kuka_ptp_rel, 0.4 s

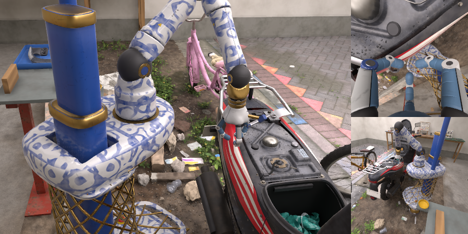R joints 8 43 -53 132 70 38 80, 272 -280 33, 6 -2 -100, -96 26 -6, 28, tips 0 -22 132, 19 11 133, -19 11 133. Torso joints 480. Base. Camera -671 -775 705, 68 55 -49, 64 -76 3

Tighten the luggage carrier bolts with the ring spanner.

PTP_REL {A1 -1.55, A2 -0.47, A3 -0.10, A4 1.08, A5 0.68, A6 -0.76, A7 2.06}
GRIP(23.9)
